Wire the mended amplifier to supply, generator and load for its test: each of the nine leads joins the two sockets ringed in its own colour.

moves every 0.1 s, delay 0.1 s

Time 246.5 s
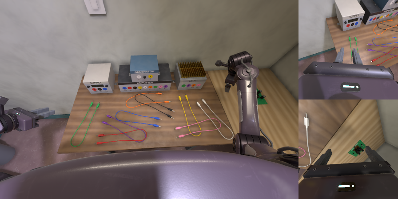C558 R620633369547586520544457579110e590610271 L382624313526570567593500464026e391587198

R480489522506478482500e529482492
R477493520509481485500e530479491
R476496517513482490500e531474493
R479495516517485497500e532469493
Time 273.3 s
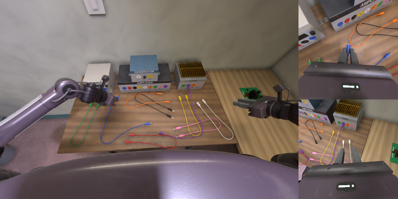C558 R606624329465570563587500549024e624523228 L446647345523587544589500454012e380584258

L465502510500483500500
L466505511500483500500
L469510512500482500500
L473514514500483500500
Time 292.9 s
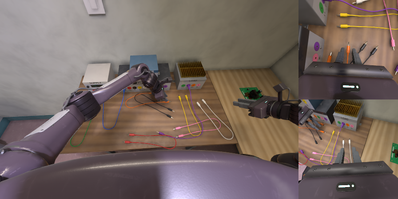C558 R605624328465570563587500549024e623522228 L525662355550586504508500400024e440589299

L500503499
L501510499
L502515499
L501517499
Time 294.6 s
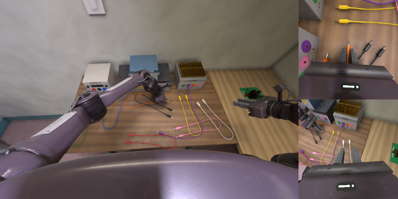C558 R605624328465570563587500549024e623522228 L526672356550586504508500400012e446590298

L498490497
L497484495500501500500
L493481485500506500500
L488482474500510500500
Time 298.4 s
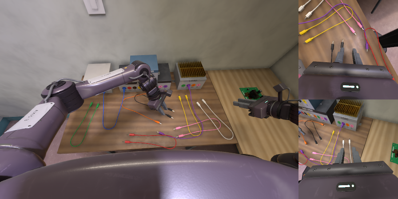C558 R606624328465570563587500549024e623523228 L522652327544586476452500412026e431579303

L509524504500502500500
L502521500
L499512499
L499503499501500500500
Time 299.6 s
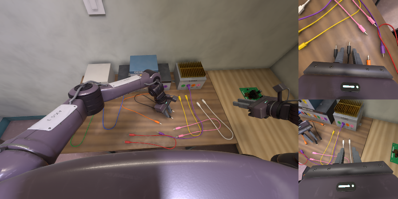C558 R605624328465570563587500549024e623523228 L529670330542587475448500415026e446583302

L499504499
L499501499
L499500499
hold
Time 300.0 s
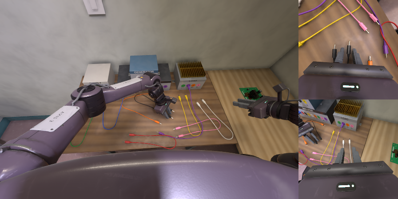C558 R605624328465570563587500549024e623523228 L528672329542587475448500414026e447584302

hold
L499499499500500500474
hold
hold
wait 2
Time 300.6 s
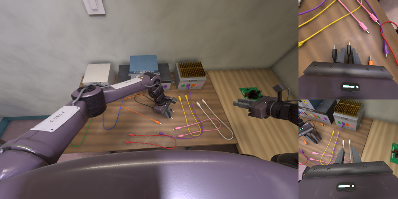C558 R605624328465570563587500549024e623523228 L529673329541587475448500415014e448584302

hold
L499497499
L498489499
L495480500500499500500
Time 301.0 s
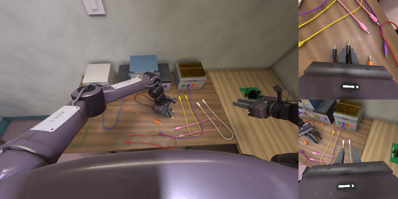C558 R605624328465570563587500549024e623523228 L528672329541587475448500414012e447584302

L490470503500496500500
L485465505500493500500
L480469506500488500500
L475476507500484499500
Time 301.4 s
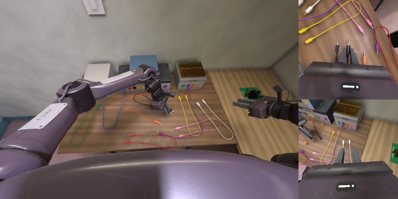C558 R605624328465570563587500549024e623523228 L524659331543588479456500410012e438581303

L473483507500483499500
L472487506499482500500
L472490506499482500500
L472491506500482500500
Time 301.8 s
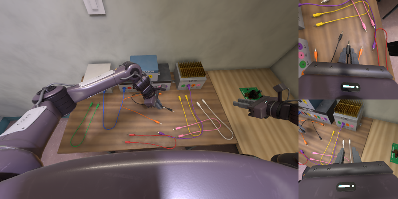C558 R605624328465570563587500549024e623523228 L512652335548587491482500402012e421582299

L472493506500483500500
L471493507500483499500
L470494506500482499500e472498485
L470494506500482500500
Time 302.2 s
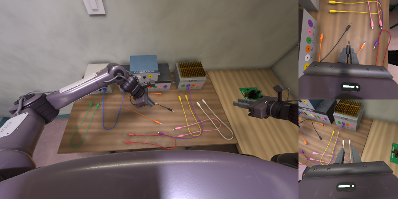C558 R606624328465570563587500549024e623523228 L499649338549587504509500400012e408583292

L470494506500482500500
L470494506500482500500
L470494506500482500500
L469495505500482500500
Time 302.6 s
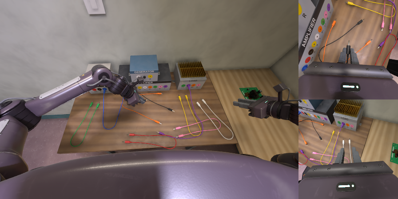C558 R606624328465570563587500549024e623523228 L486646341546587517536500407012e397582285

L469496505501482500500
L469496505501482500500
L468497504500483500500
L468498503500483500500
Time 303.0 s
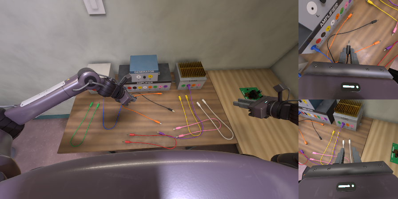C558 R606624328465570563587500549024e624523228 L473644343539587530561500420012e388581277

L468499503500482500500
L468499502500482500500
L468500501500482500500
L468501500500482500500
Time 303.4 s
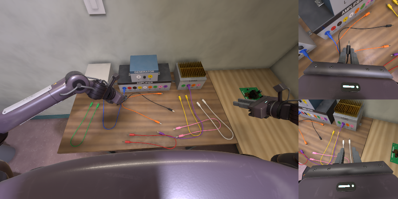C558 R606624328465570563587500549024e624523228 L459644344529587539580500440012e382579269

L467502501501482500500e489491486
L467502500501482500500
L468502500500482500500
L468502499500482500500
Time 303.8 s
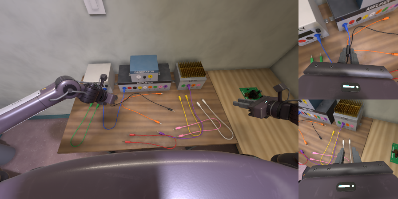C558 R606624328465570563587500549024e624523228 L445645345517587546593500464012e378575262

L467501500500482500500
L466502499500482500500
L463503499500483500500
L459503499500484500500
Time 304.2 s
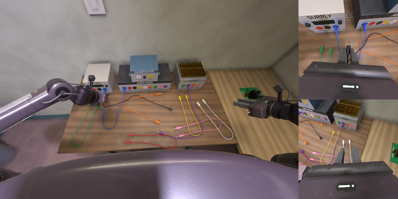C558 R606624328465570563587500549024e624523228 L430646344504587549600500491012e375573257

L453503498500488500500
L449503498501493500500
L447504498
L447503498500499500500
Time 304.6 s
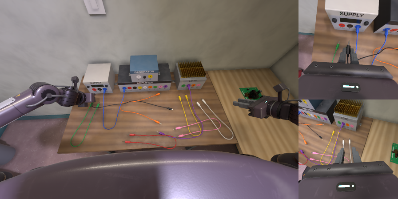C558 R606624328465570563587500549024e624523228 L409648344497587550600500507012e371567249

L447503498
L448503499
L449503500
L457503501
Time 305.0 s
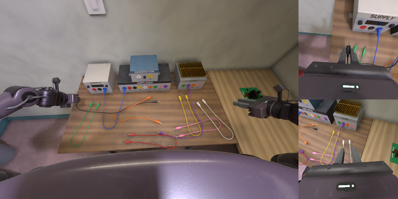C558 R606624329465570563587500549024e624523229 L386649343496587550600500507012e369560242

L494501503
L533499505
L553498506
L555499507e506516520
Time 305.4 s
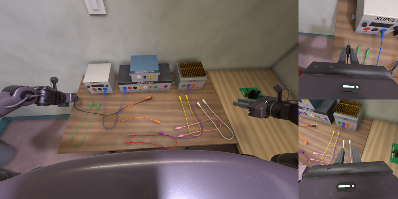C558 R606624329465570563587500549024e624523229 L388650345496587550600500507012e370561243

L551504509
L545510512
L532518516
L517522519
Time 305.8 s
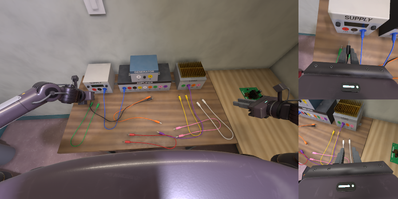C558 R606624329465570563587500549024e624523229 L409653351496587550600500507012e373570252

L507520518
L501515514
L499508507
hold
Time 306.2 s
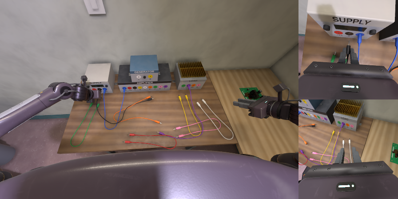C558 R606624328465570563587500549024e624523228 L412662358496587549600500507012e378578260

hold
L499499503
L499499508499499500500
L499499510
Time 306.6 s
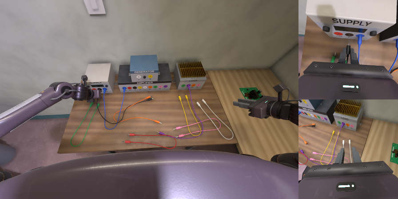C558 R606624328465570563587500549024e624523229 L412662360496587549600500508012e378578261

L499499509
L499499507
L499499506
L499499506
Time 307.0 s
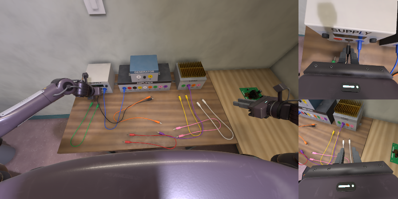C558 R606624328465570563587500549024e624523228 L411662364496587549600500508012e380580264

L500499506
L500499504
hold
hold
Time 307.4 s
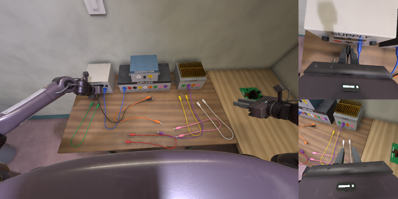C558 R606624329465569563587500549024e624523229 L411662366496588548600500508012e382580266

L499499505
L499498507
L499497509502500500500
L499496511503500500500
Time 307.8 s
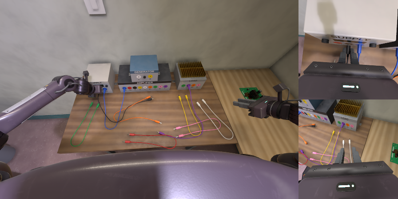C558 R606624329465570563587500549024e624523229 L411662367496588548600500508012e382581267

L499496513504500500500
L499495515
hold
L499495511504499499500
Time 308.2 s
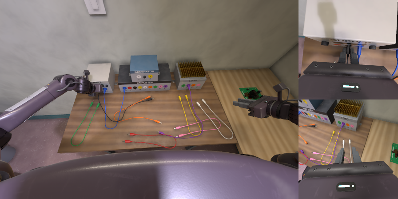C557 R606624329465569563587500549024e624523230 L411662369496588548600501507012e383581269

L499496507503499499500
L499498503502499499500
L499499500e498497499
L500500498501500500500
